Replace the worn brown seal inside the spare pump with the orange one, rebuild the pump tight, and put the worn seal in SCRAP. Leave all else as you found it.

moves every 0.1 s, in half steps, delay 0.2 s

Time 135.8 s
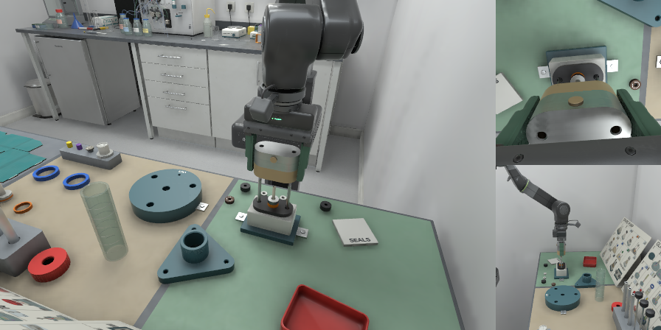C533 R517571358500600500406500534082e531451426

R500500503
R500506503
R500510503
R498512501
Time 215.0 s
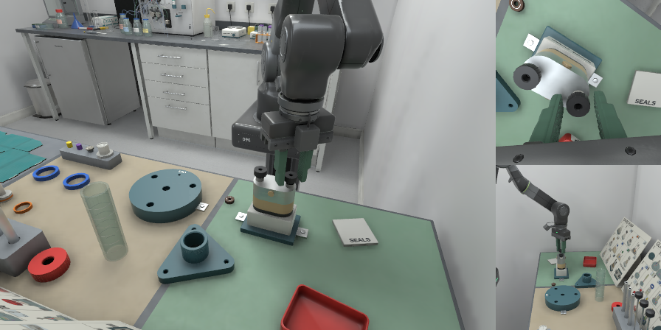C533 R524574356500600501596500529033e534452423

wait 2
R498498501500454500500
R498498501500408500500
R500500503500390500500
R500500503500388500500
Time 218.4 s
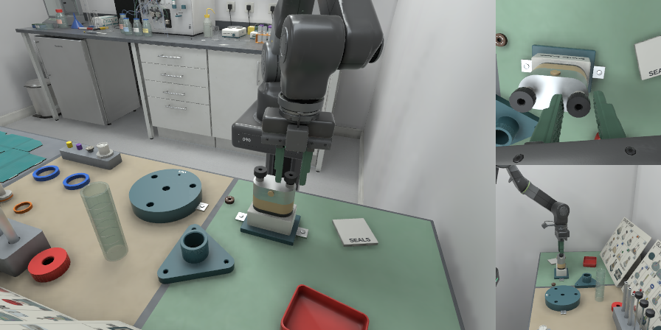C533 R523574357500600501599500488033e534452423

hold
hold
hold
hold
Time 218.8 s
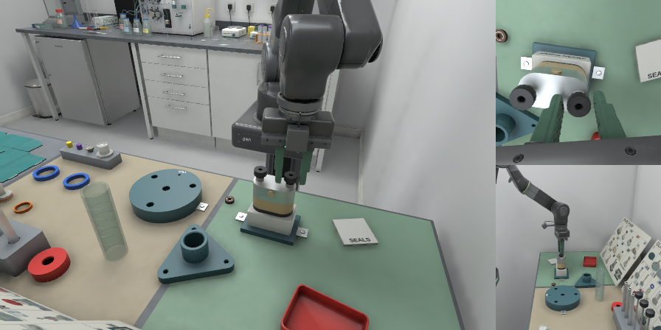C533 R523574356500600500599500488033e534452423

hold
R500498503500508500500
R500498503500546500500
R500498503500588500500
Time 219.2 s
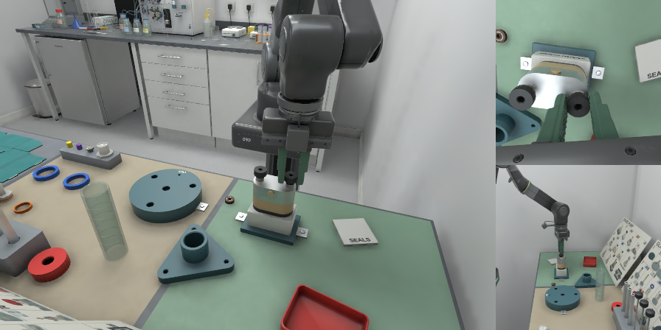C533 R523574356500600500599500486024e534452423

R500498503500608500500
R500498503500612500500
R500498503500612500500
R500498503500612500500
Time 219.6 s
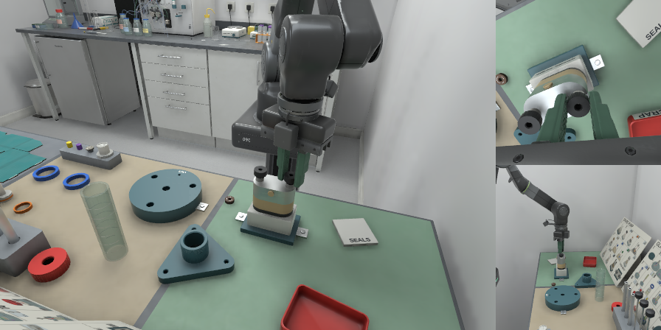C533 R523574356501600500564500423024e534452423

R500498503500612500500
R500498503500612500500
R500498503500614500500
R500498503500614500500
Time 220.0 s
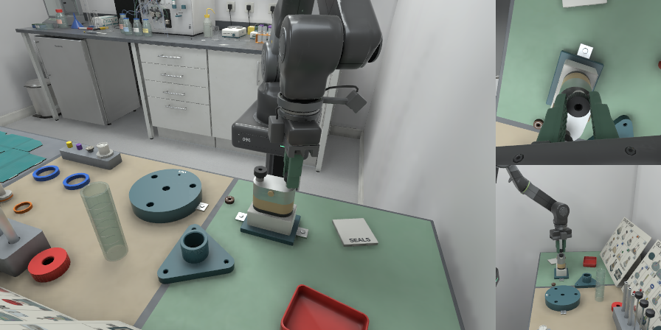C533 R523574356501600500486500401024e534452423

R500498503500612500500
R500498503500612500500
R500498503500612500500
R500498503500612500500
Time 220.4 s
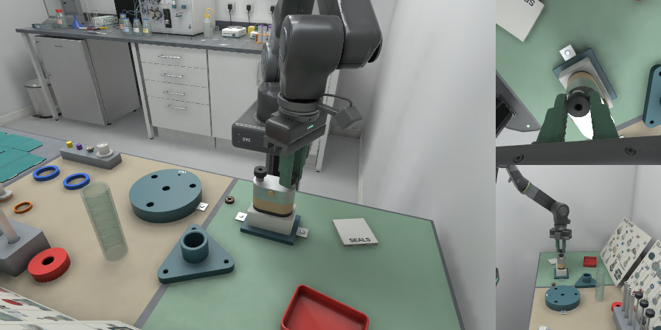C533 R523574356500600499417500444024e534452423

R500498503500612500500
R500498503500612500500
R500498503500612500500
R500498503500612500500
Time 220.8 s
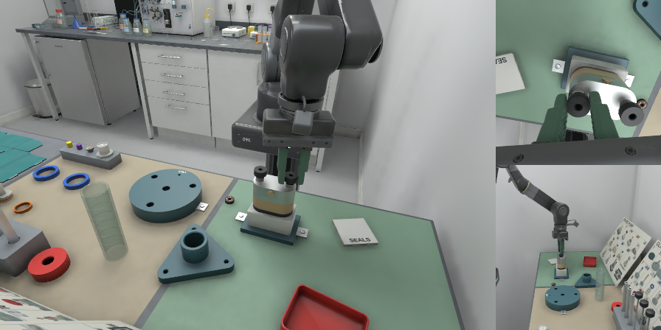C533 R523574356500600500403500524024e534452423

R500498503500612500500
R500498503500612500500
R500498503500612500500
R500498503500612500500
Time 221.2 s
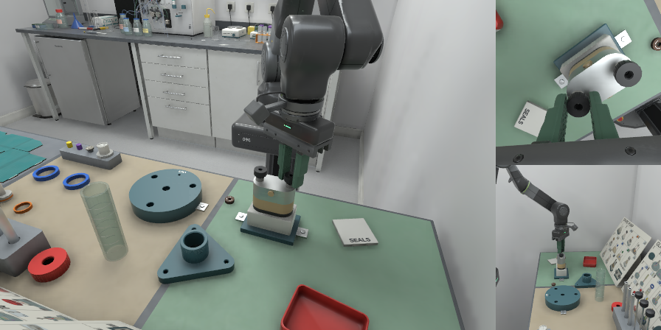C533 R523574356500600500453500588024e534452423

R500498503498614501500
R500498503498614501500
R500498503500612500500
R500498503500612500500
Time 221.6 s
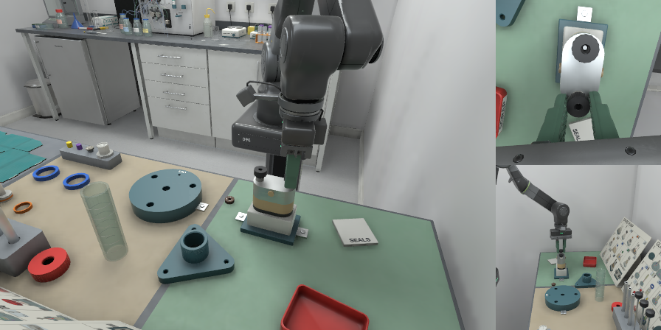C533 R523574356500600500535500594024e534452423

R500498503500612500500
R500498503500604500510
R500498503500566500509
R500498503500524500500
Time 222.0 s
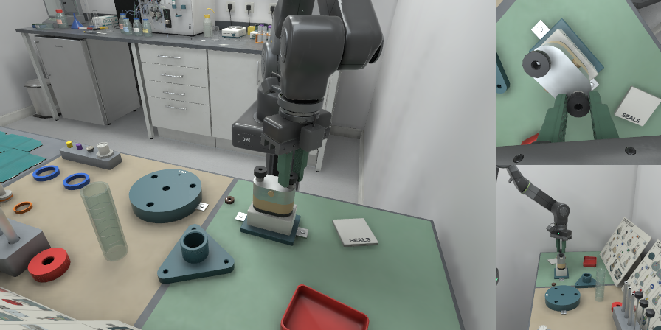C533 R523574356500600500592500540024e534452423

hold
hold
hold
hold
hold
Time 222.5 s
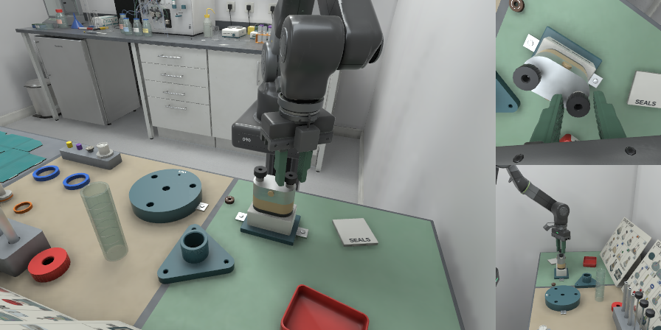C533 R523574356500600500596500530033e534452423

R498498501500454500500
R498498501500408500500
R500498503500390500500
R500500503500388500500
R500500503500388500500
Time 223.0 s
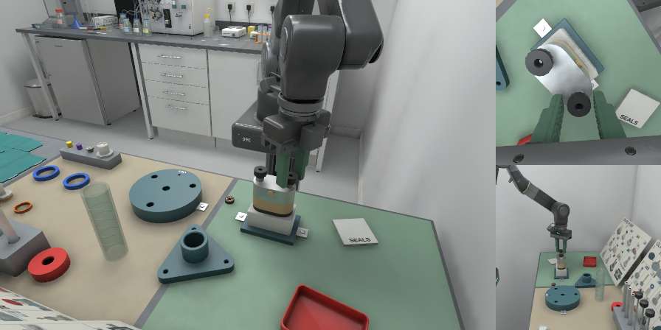C533 R523574356500600500567500574033e534452423

R500498503500388500500
R500498503500388500500
R498498501502388499500
R498498501502388499500
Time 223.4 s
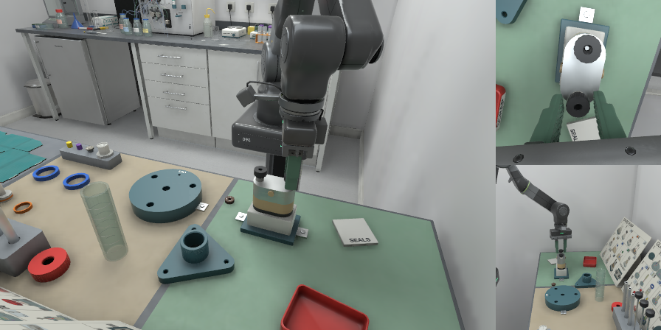C533 R523574357499600500489500599033e534452423

R498498501500388500500
R500498503500388500500
R501498502500386500500
R501500502500386500500
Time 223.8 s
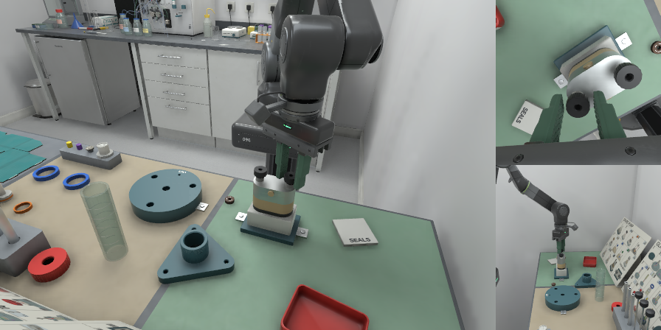C533 R523574356499600500419500559033e534452423

R500500503500388500500
R500498503502388499500
R500498503502388499500
R500498503500388500500
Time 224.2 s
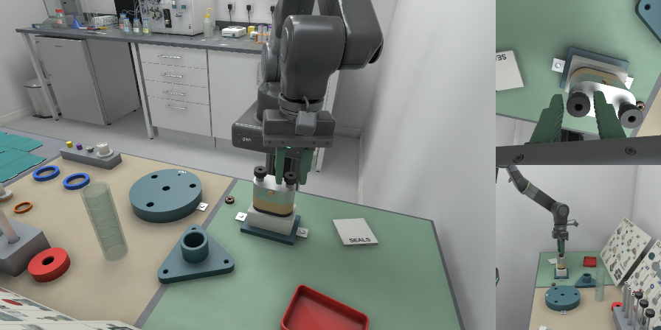C533 R523574356500600500402500478033e534452423

R500498503500388500500
R500498503500388500500
R498500501500388500500
R498500501500388500500
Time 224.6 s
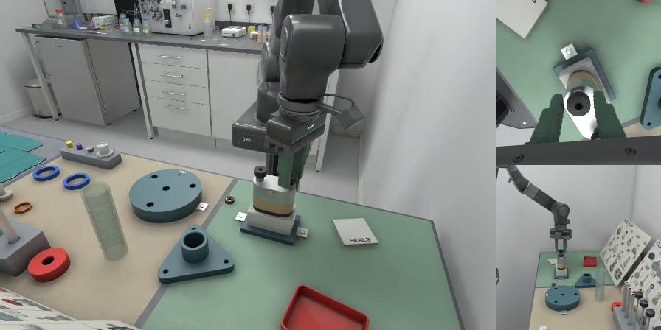C533 R523574356500600500451500413033e534452423

R500498503500388500500
R500498503499388498500
R500498503499388498500
R500498503500388500500
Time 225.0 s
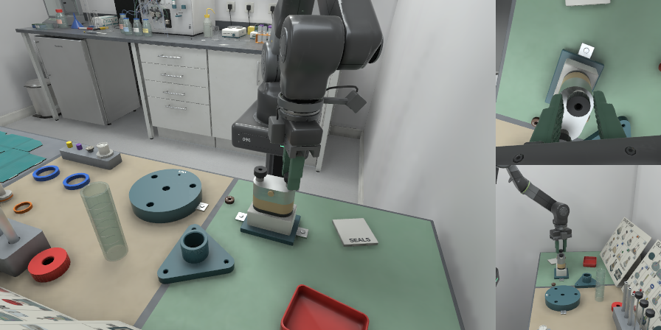C533 R523574356500600500531500405033e534452423

R500498503500388500500
R498500501500388500500
R498500501500396500500
R501498502500434500500
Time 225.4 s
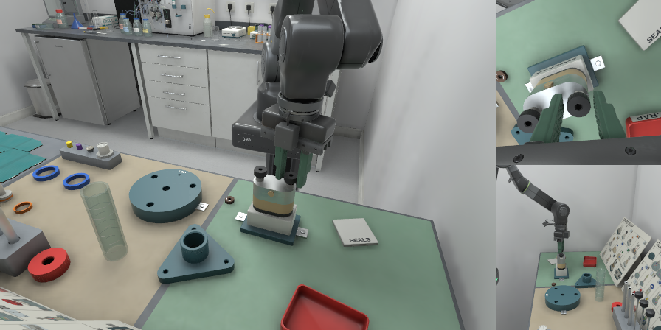C533 R523574357500600500592500460033e534452423

R501498502500476500500
hold
R500498503500500500468
hold
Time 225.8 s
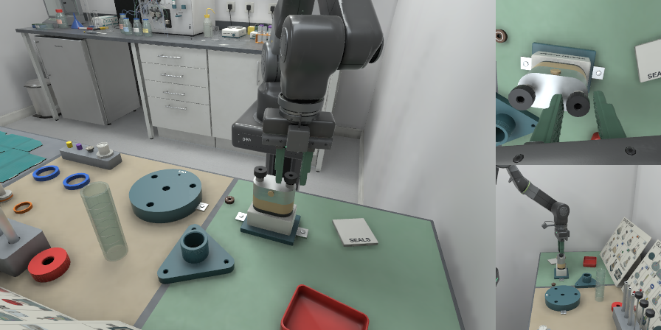C533 R523574356500600500599500488033e534452423

hold
hold
R500500503500508500500
R500500503500548500500
R500500503500588500500
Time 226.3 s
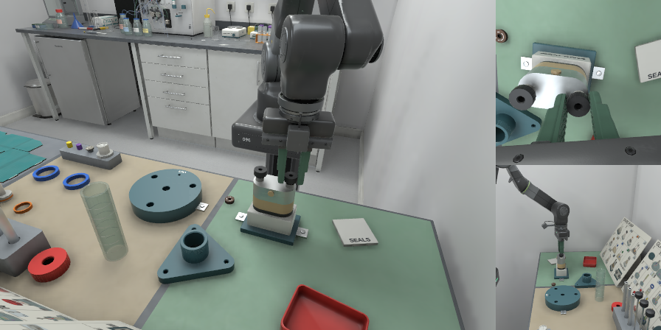C533 R523574356500600500599500488024e534452423

R500500503500608500500
R500500503500612500500
R498500501500612500500
R498500501498612501500
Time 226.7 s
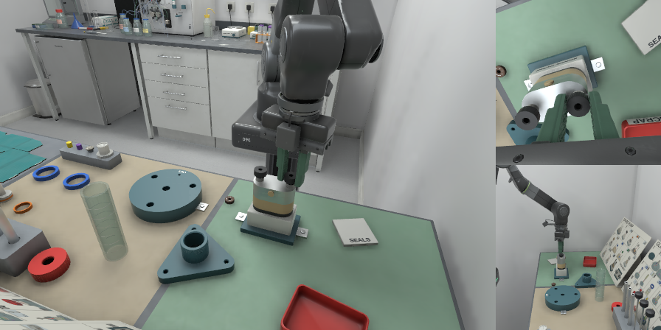C533 R523574356500600500572500431024e534452423

R498500501498612501500
R500500503500612500500
R500500503500612500500
R500500503500612500500
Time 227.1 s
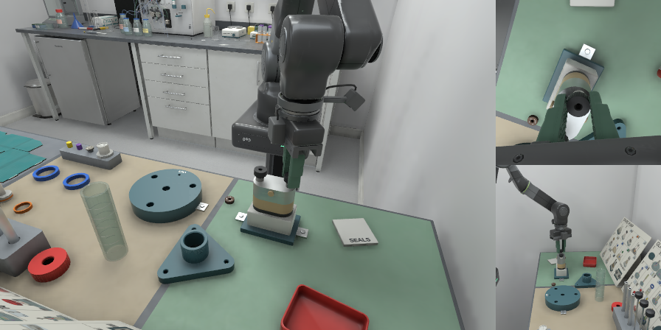C533 R523574356500600500497500400024e534452423

R500500503500614500500
R500500503500614500500
R500500503500612500500
R500500503500612500500
